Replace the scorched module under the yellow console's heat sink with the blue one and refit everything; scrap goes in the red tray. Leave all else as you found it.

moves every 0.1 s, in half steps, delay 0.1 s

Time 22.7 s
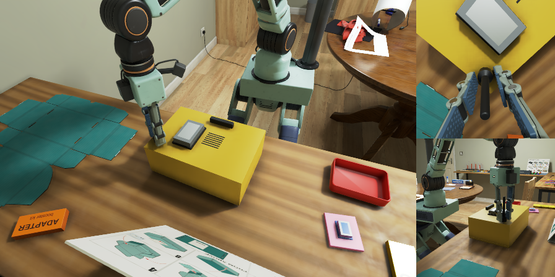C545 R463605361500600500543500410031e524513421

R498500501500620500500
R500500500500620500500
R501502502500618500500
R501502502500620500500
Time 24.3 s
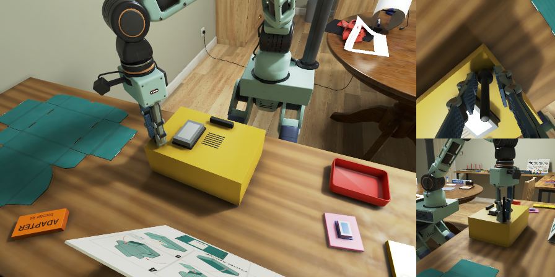C545 R463605361500600500436500577031e535517409

hold
R500500500500500500500
hold
hold
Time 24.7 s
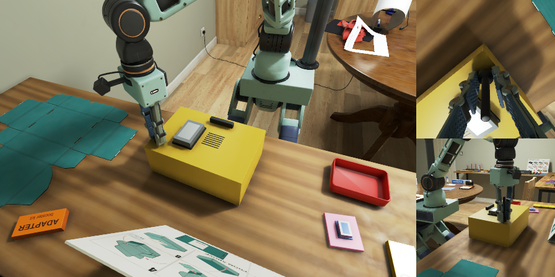C545 R463605361500600500436500577024e535517409

hold
hold
R500500500500468500500
R500498500500420500500
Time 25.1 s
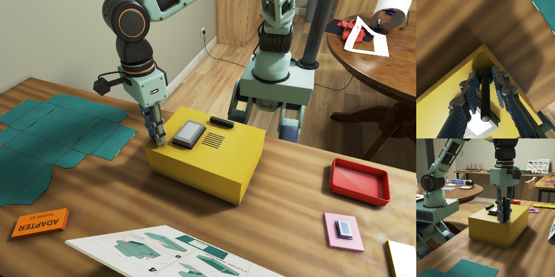C545 R463605361500600500433500575024e535517409

R500498500500392500500
R500498500500384500500
R498498501500380500500
R498498501501382502500
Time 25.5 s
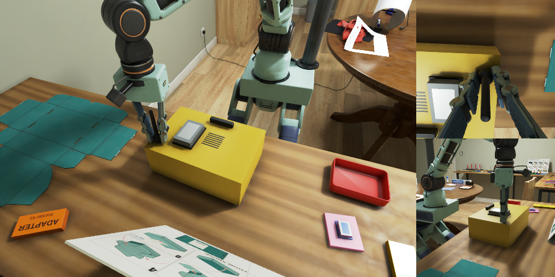C545 R463605361500600500400500504024e532515412

R498498501501380502500
R498498501500378500500
R498498501500380500500
R498498501498382501500
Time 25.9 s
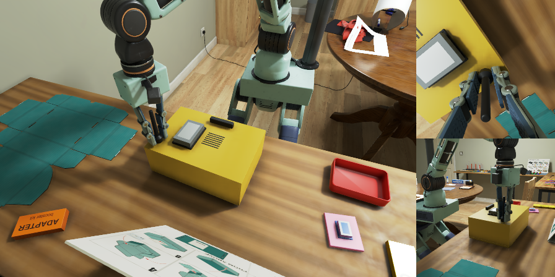C545 R463605361500600501435501424024e528514416

R498498501498382501500
R498498501500382500500
R497496499500380500500
R497496499498382501500
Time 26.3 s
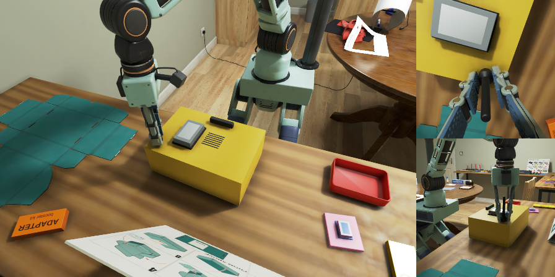C545 R463605361500600501518500402024e525514420

R497496499498380501500
R497496499501382502500
R499496498499380503500
R499496498498382501500
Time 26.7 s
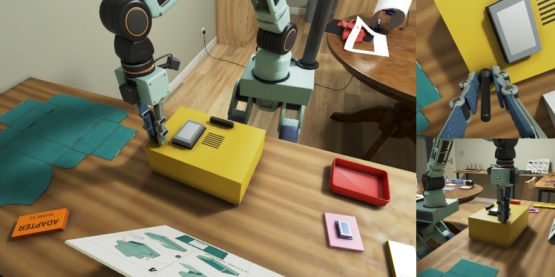C545 R463605361500600501588500453024e521513423

R499496498500380500500
R499496498501380502500
R499496498498382501500
R499496498500378500500
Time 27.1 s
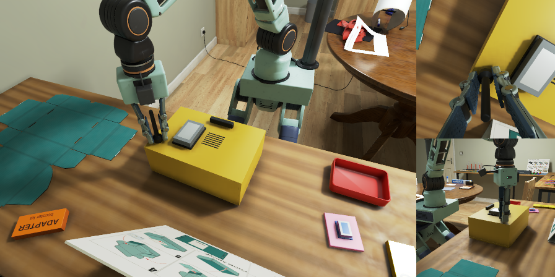C545 R463605361500600501592500539024e518513426

R499496498501380502500
R499496498498380501500
R499496498500382500500
R499496498500382500500
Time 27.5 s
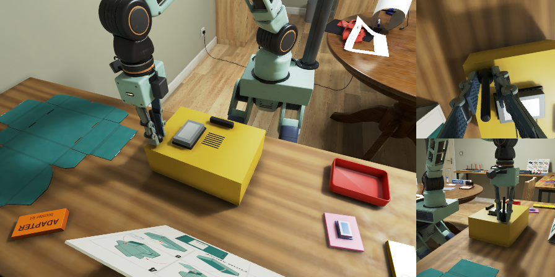C545 R463605361500600500536499593024e514514429

R500496500498380501500
R500496500498382501500e477506520
R500494500500394500500
R500498500503416501500
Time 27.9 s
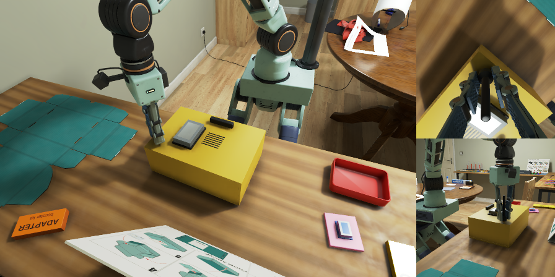C545 R463604361500600500442500581024e510515433

R500496500501448502500
R500498500500478500500
hold
hold
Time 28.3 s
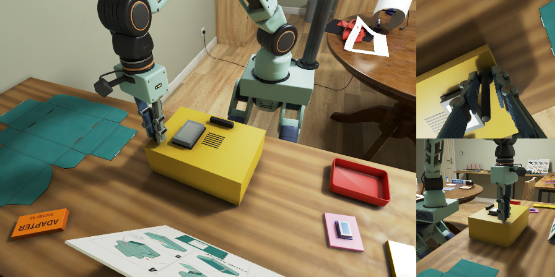C545 R463603361500600500419500558024e508516435

hold
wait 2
R502502499
hold
hold
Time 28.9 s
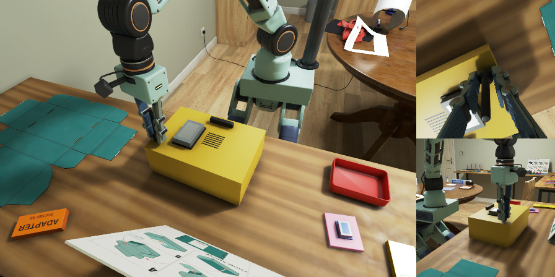C545 R463604361500600500419500559024e508516434

hold
R501478502e498498508
R500456500500506500500e501496509
R502448496500540500500e511494498
R508456486499578498500
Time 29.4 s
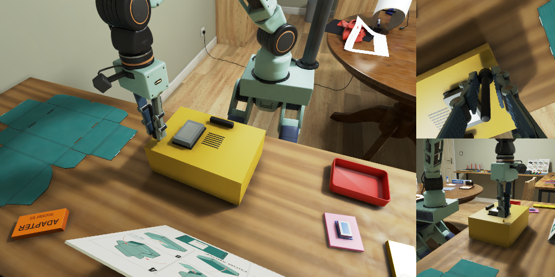C545 R463599361500600500420500560024e508516435

R516466472500602500500
R524480458500608500500
R532494443500612500500
R538508437500614500500
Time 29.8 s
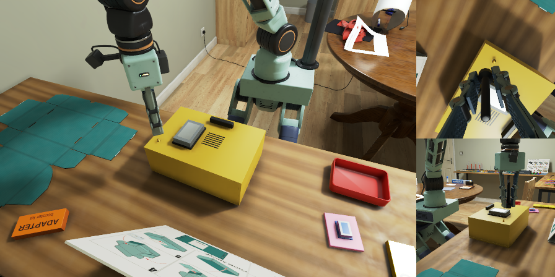C545 R466592355500600500477500597024e512515430

R541522430500616500500
R540534429498612501500
R540550429497614499500
R539564431497614499500
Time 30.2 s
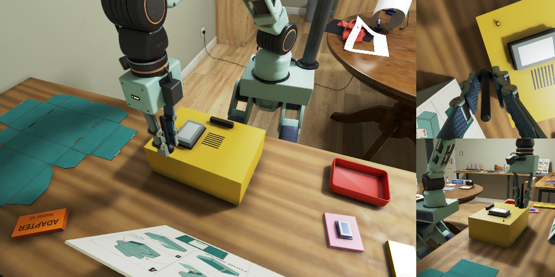C545 R475596340500600501558499582024e516520417

R534578439498612501500
R530590448500614500500
R521598465499606498500
R511596480497592499500
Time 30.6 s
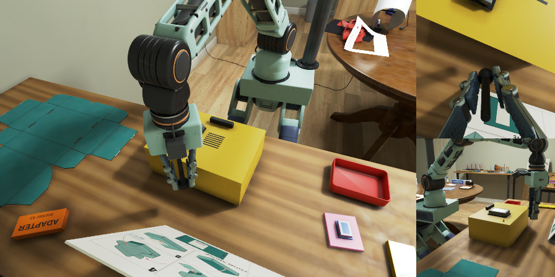C545 R483613327500600501599500510024e520528405

R506574490498562501500
R502550496498532501500
R500528500
R498516501
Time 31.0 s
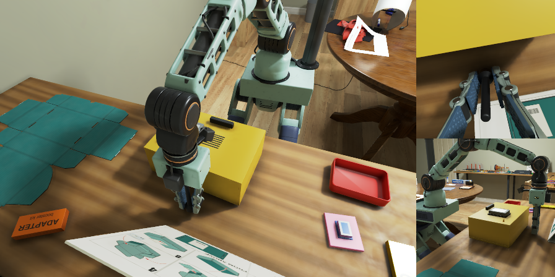C545 R484629324500600501593500463024e521532399

R500508500500500500500
hold
R500500500
hold
R500500500500500500510
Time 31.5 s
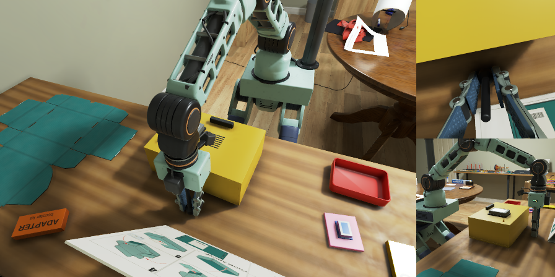C545 R484631324500600500592500462024e521533399

hold
hold
hold
R500496500
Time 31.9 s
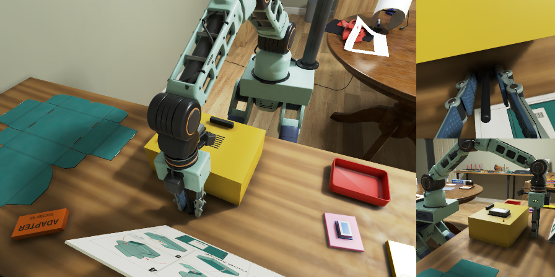C545 R484631324500600500592500462034e521533399

R500480500
R500458500
R500428500
R500404500
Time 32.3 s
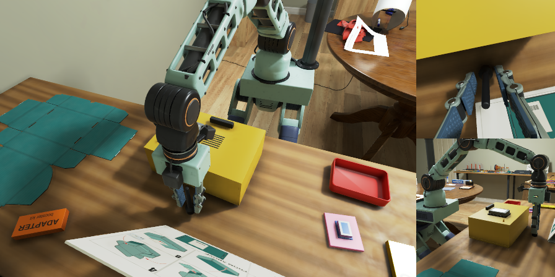C545 R484627324500600500592500462034e522531400

R501388502500506500500
R502392508502516499500
R512412532502546499500
R522436561500576500500
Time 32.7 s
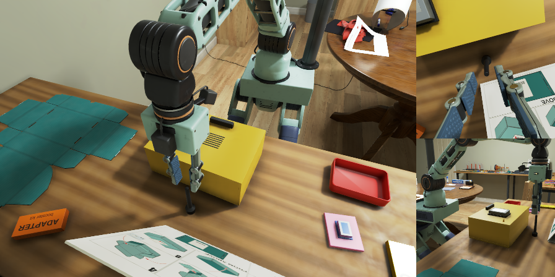C545 R485602325500600500588500453034e524527403

R530454589500584500500
R535470605499578498500
R539482612501572497500
R540486613502568499500
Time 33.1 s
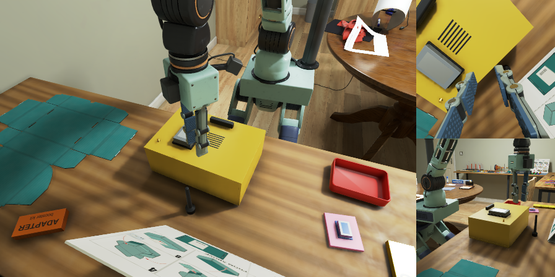C545 R491593345500600499547499411034e534511418

R538496610502568499500
R538506610502574499500
R535518600502584499500
R527530579502584499500
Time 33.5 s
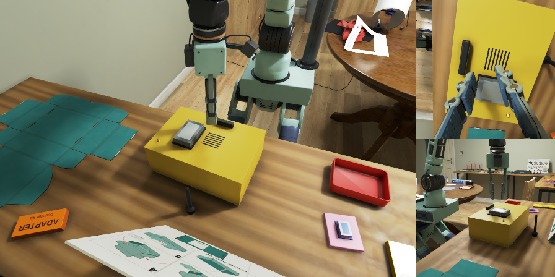C545 R499593369499600499494499400034e546500439

R515548547503562498500
R504554514502530499500
R500548500502510499500
R500530500
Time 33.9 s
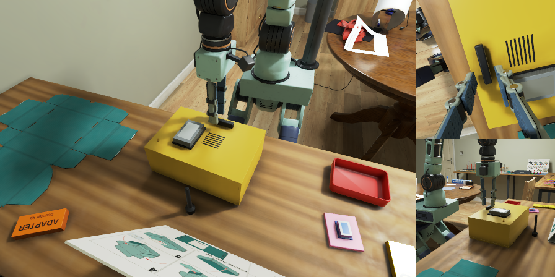C545 R502603377500600500457500410034e549498445

R500514500500500500500
hold
hold
hold
hold
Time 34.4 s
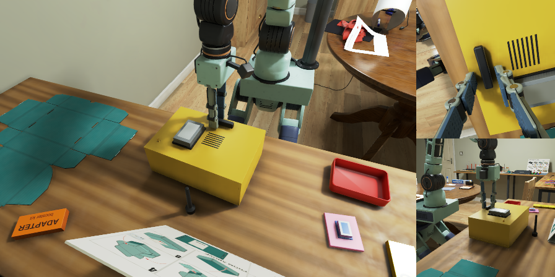C545 R502605377500600500457500410034e548498443

hold
R500498500
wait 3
R499500498500500500466
hold
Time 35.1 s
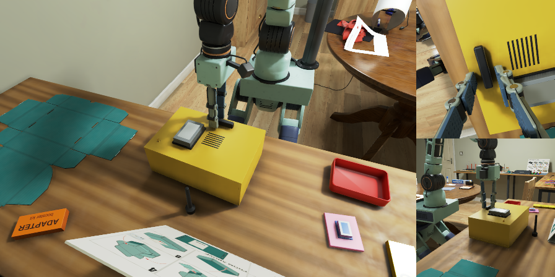C545 R502605377500600500457500410034e548498444

R500500500
hold
hold
hold
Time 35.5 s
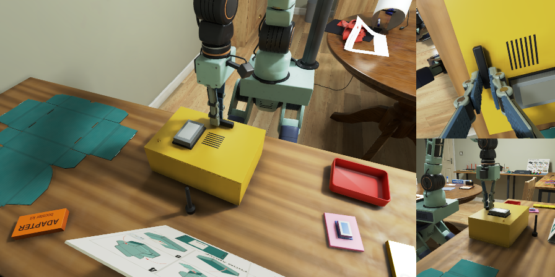C545 R502605377500600500457500410014e548498443

hold
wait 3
R500496500
R500494500
R500486500
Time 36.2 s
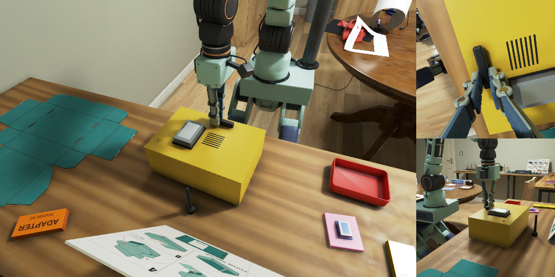C545 R502605377500600500457500410013e548498443

R500480500
R500474500
R499472498
R499474498
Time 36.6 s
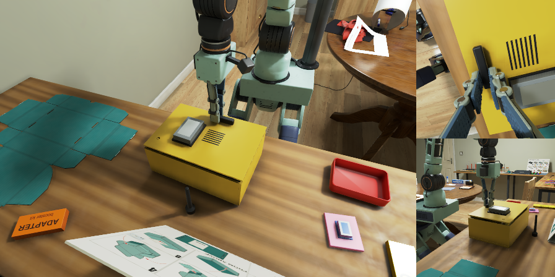C545 R502602377500600501457501410013e548498444

R500478500
hold
R500494500
hold
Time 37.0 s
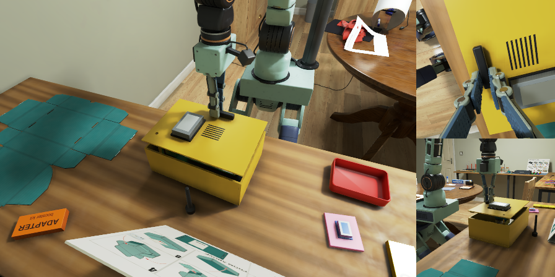C545 R502598377500600500457500410013e549498446

hold
R493482504
R482464508
R449454520
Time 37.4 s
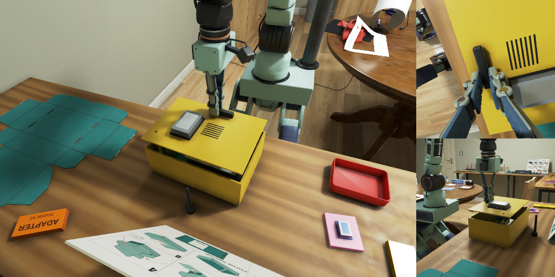C545 R501595378500600501457501410013e549498446

R419456533
R401462541
R395468542
R391476544
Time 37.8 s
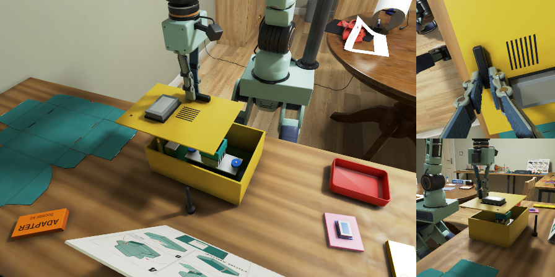C545 R484587385501600500457501410013e546498445

R390486545
R391498544
R391508544
R391524544e435526480
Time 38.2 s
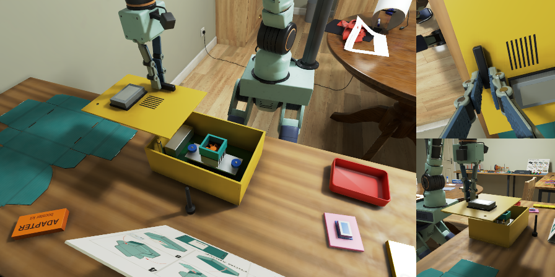C545 R460585394501600500457501410013e536501439

R398540543e433530483
R411560537e434532482
R423578531e440534484
R440596523
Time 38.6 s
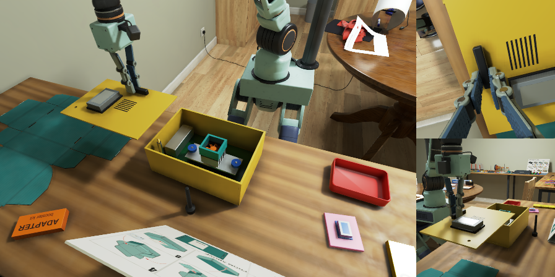C545 R439596403501600500457501410013e521509434

R456602516
R474602508
R488594503
R497570499
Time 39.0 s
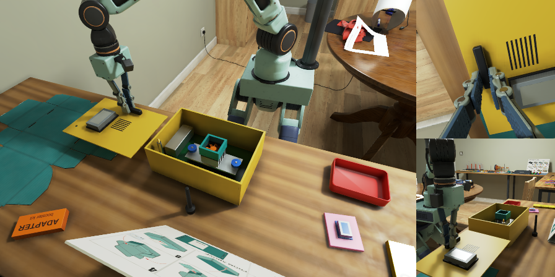C545 R430618407501600500457501410013e510517431

R500542500
R502524499
R502514499
hold
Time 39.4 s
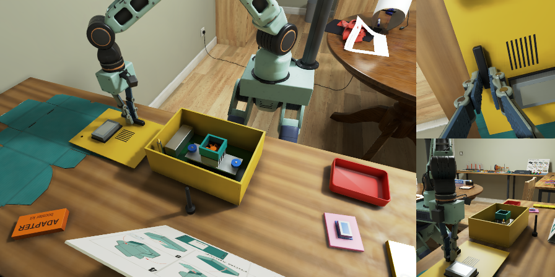C545 R430627407500600501457501410013e506520429

hold
R502498499497500499500
hold
R500500500500500500519
hold
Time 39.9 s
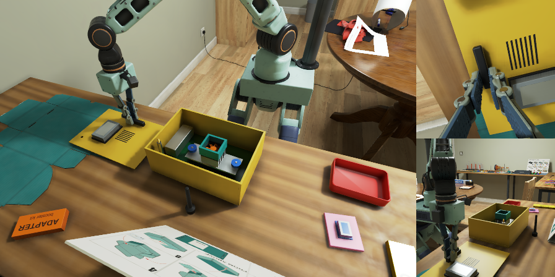C545 R430628407500600500457500410013e507520429

hold
hold
R503498501
R502482499
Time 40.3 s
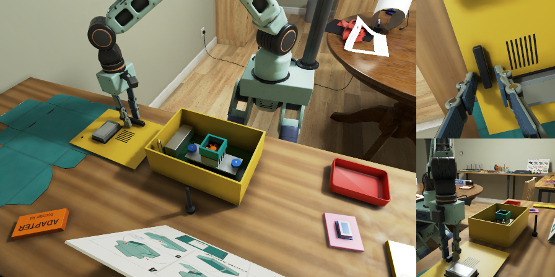C545 R430628407500600501457500410032e507520428

R502458499499504498500
R507430496500524500500
R518416487500548500500
R545418465500568500500
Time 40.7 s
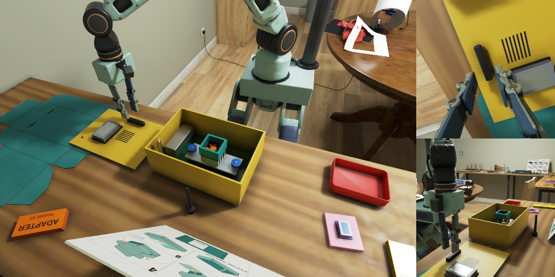C545 R431616406500600500446500416032e510517429

R570436448499578498500
R587456438500578500500
R593470433500574500500
R595482429501570497500
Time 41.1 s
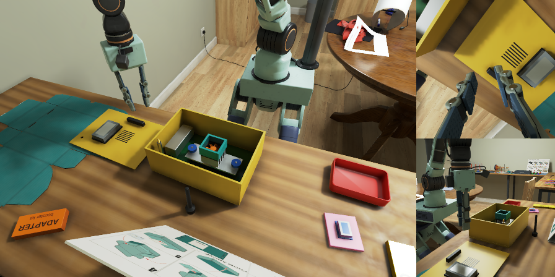C545 R444605397499600500413499452032e523510428

R595490432501568497500
R596498431499568498500
R596502431499568498500
R590506432499574498500
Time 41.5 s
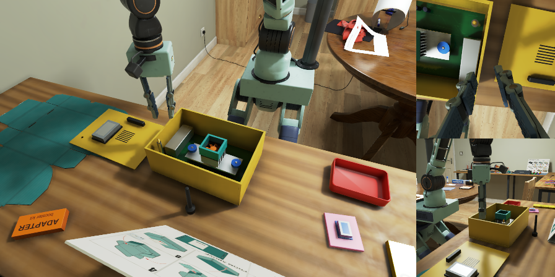C545 R467602380500600500400500508032e536506426

R579508441500578500500
R557506458500570500500
R534504476499558498500
R518504487499548498500e520506482
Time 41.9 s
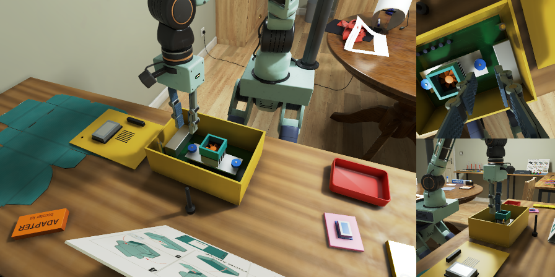C545 R482603368499600500418499557032e546505423

R510502494501528497500e517506481
Re508504491
hold
hold
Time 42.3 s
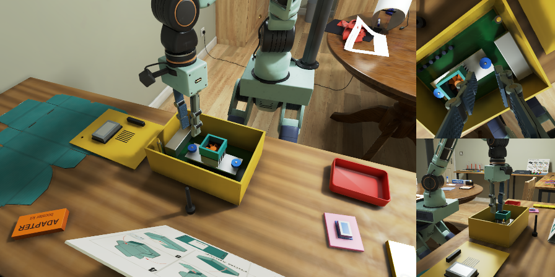C545 R484603367500600500429500570032e549506420

R499514498
R499532498
R500554500
R500564500498500501500
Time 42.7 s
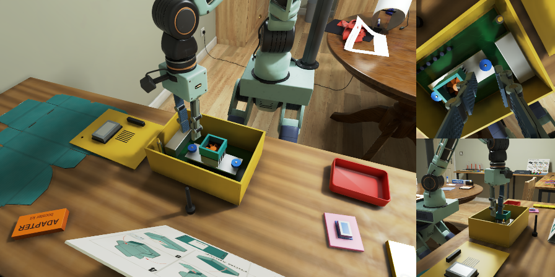C545 R484608367500600501429500570032e548507419

R500560500
R500548500
R498532501
R500522500
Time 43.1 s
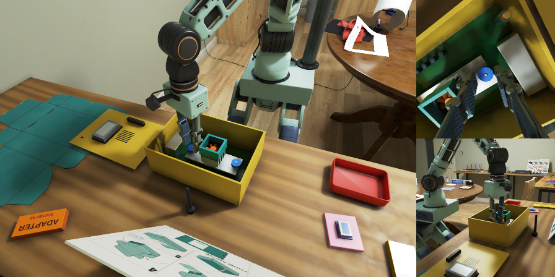C545 R484619367500600500429500570032e547510415

hold
R500502500
hold
hold
R500500500500500500468
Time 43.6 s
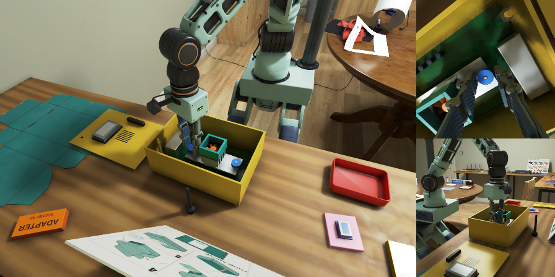C545 R484622367500600500429500570032e547511414

hold
hold
hold
hold
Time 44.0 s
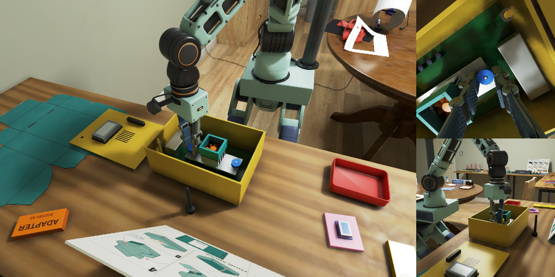C545 R484622367500600500429500570025e547511414

hold
R500500500500474500500
R500500500500426500500
R500498500500392500500
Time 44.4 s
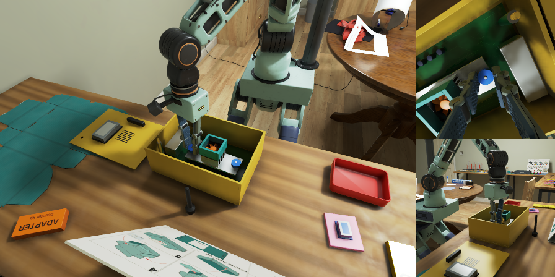C545 R484622367500600500419500559024e546511414

R500498500500380500500
R500498500500380500500
R500498500500380500500
R498498501498382501500
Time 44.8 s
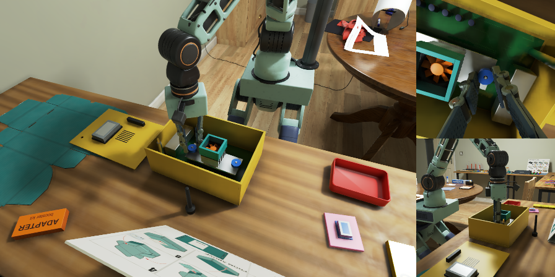C545 R484622367500600500403500474024e542509418

R497498499498382501500
R497498499500380500500
R499498498500380500500
R499498498500378500500
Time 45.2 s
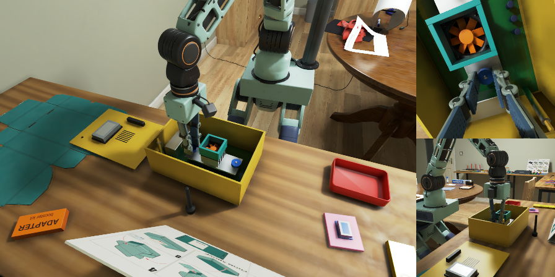C545 R484622367500600500449500414024e537508421

R497498499498380501500
R497498499498382501500
R499498498500380500500
R499498498501380502500
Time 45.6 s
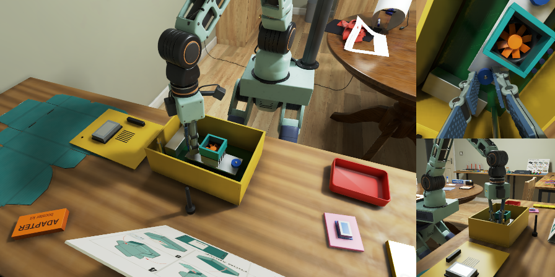C545 R484622367500600500546500411024e534508425

R499496498499380503500
R499496498498382501500
R499496498500380500500
R499496498501382502500
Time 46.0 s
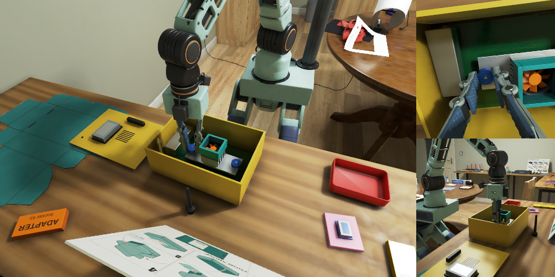C545 R484622367500600500598500481024e530507428

R499496498500382500500
R499496498500382500500
R499496498498382501500
R499496498498380501500
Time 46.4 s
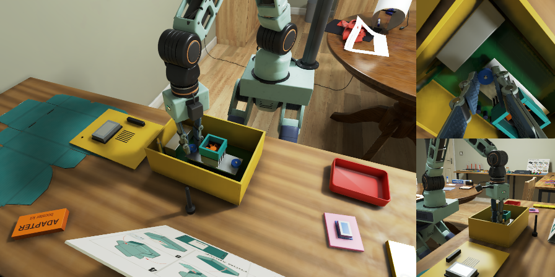C545 R484622367500600501576499565024e526508430

R499496498500382500500
R499496498500382500500e476504518
R499496498500382500500
R499496498500380500500
